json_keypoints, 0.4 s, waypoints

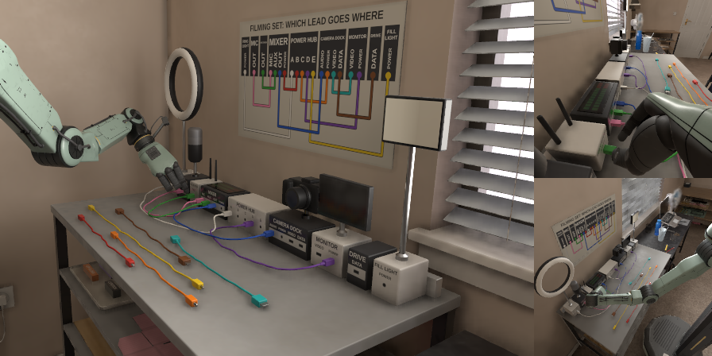R 621 385 865, 53 9 -84, 0 -100 -10, 5, tips 19 39 148, 21 74 150, 8 52 88, -13 48 79. Base. Camera 209 -1006 1217, 44 87 -22, 89 -45 3
{"arm": {"points": [557.3, 374.5, 965.8, 621.2, 397.4, 866.1, 621.4, 372.4, 863.6], "thumb": [19.2, 38.7, 148.4], "index": [21.0, 73.6, 150.4], "middle": [7.7, 52.4, 87.9], "ring": [-13.3, 48.0, 79.0]}, "base": [0.0, 0.0, 0.000]}

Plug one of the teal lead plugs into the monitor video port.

{"arm": {"points": [574.2, 213.1, 986.9, 605.8, 247.6, 875.3, 615.5, 218.5, 873.3], "thumb": [19.2, 35.3, 149.2], "index": [20.1, 77.3, 150.4], "middle": [8.2, 52.3, 89.9], "ring": [-13.4, 48.0, 79.9]}, "base": [0.1, 0.0, 0.000]}
